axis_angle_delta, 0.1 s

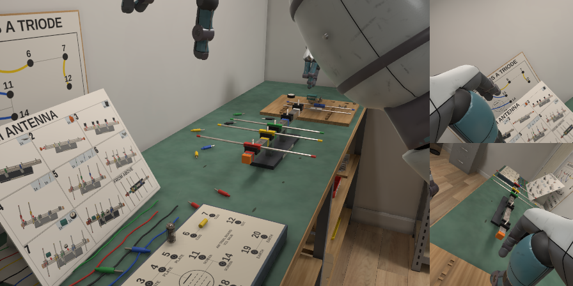R 642 -504 150, 1 8 -100, 2 100 8, 15, tips 22 33 153, 23 83 155, 8 54 93. L 625 548 452, 42 -7 -91, -89 16 -42, 119, tips 21 14 152, 30 -130 154, 6 -130 154. Base. Camera 286 1056 498, 42 -83 -37, -89 -46 0

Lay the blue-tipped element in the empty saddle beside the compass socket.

right position: 0.2 -5.0 -3.0; rotation: -0.91 -0.01 0.41 1.2; gripper: 1.5; thumb: 0.0 0.0 0.0; index: 0.0 0.0 0.0; middle: 0.0 0.0 0.0
left position: 0.1 0.0 0.0; thumb: 0.0 0.0 0.0
